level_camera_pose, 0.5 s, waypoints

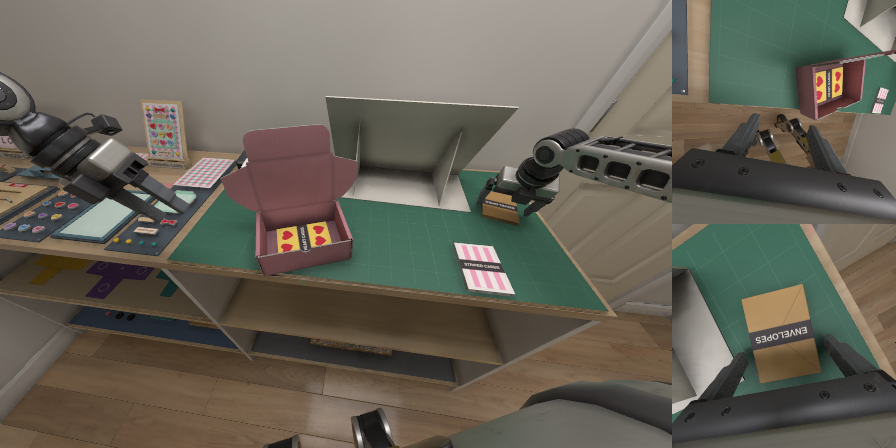R 459 398 470, 14 94 31, 91 0 -42, 106. L -301 266 300, 46 88 11, 88 -44 -18, 66. Base. Head -14 45. Camera 435, 0 71 71, 100 0 0
R615599367514594531591500458106 L425566325546588511588456482066 B500500500 E500500

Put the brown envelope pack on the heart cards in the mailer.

R615602368514594531590501457085 L425566325545588511588457482066 E501500
